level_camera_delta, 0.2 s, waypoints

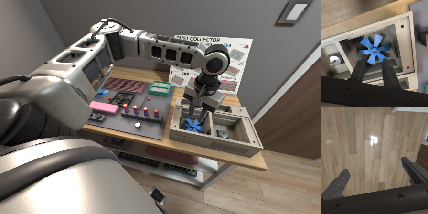R 598 137 -89, 0 100 0, -4 0 100, 110. L 134 312 275, 0 100 0, -72 0 70, 32. Base. Head 37 44. Camera 1228, 0 69 72, 100 0 0

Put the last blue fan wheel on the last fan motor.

R500500500 L487470507500500500500
